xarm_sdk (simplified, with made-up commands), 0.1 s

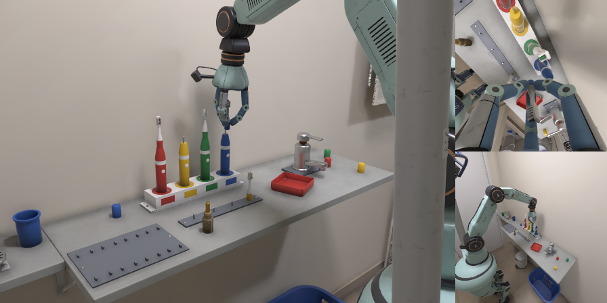R 549 -21 210, 9 1 -100, 49 -87 3, 10, tips 0 -13 146, 11 7 145, -12 7 146. Base. Camera -253 635 466, 73 -60 -31, -63 -78 1
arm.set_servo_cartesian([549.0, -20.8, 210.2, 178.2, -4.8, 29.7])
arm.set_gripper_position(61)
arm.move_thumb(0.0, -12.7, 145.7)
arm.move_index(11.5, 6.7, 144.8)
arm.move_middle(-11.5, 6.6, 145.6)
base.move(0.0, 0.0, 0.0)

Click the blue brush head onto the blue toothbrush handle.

arm.set_servo_cartesian([575.2, -37.6, 224.7, 177.9, -5.0, 29.5])
arm.set_gripper_position(0)
arm.move_thumb(0.0, -5.5, 142.5)
arm.move_index(1.0, 0.7, 138.9)
arm.move_middle(-0.5, -0.4, 139.6)
base.move(-0.1, 0.1, 0.0)
